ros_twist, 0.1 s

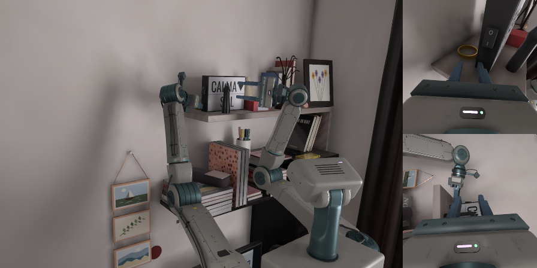R 494 -75 1927, 72 70 5, -2 -5 100, 40. L 691 -11 1851, 49 -83 -28, -86 -50 -2, 35. Camera -350 703 1985, 80 -57 -20, -58 -81 2

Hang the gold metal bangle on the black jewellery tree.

right_twist: {linear: {x: 0.000, y: 0.000, z: 0.000}, angular: {x: 0.00, y: 0.00, z: 0.00}}
right_gripper: {position: 0.040}
left_twist: {linear: {x: 0.076, y: 0.023, z: 0.059}, angular: {x: 0.00, y: 0.00, z: 0.00}}
left_gripper: {position: 0.035}
